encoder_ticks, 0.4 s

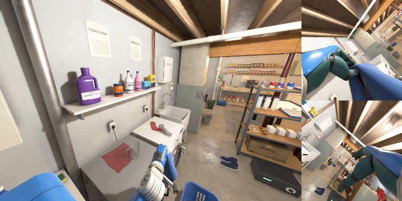R joints -23 9 -5 137 3 -25 4, 486 -217 1206, 79 4 -61, 61 3 79, 96, tips 15 -12 123, 21 106 124, 4 106 125. L joints 0 12 -16 131 -39 -56 40, 556 219 1250, 73 21 -65, -62 -18 -76, 3, tips 14 -29 124, 21 -47 125, 4 -47 126. Torso joints 863. Base. Head 31 18. Camera 126 50 1699, 82 49 -30, 51 -86 0
1791,2145,1988,3603,2085,1763,2097,96,15,-12,123,21,106,124,4,106,125,2045,2186,1860,3542,1605,1414,2507,3,14,-29,124,21,-47,125,4,-47,126,863,0,0,2048,2398,2247

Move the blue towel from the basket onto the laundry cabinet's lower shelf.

1796,2146,1989,3599,2087,1761,2098,96,15,-12,123,21,106,124,4,106,125,2049,2184,1861,3536,1604,1414,2507,0,19,-60,111,18,-26,113,5,-36,119,863,-25,1,2067,2398,2248
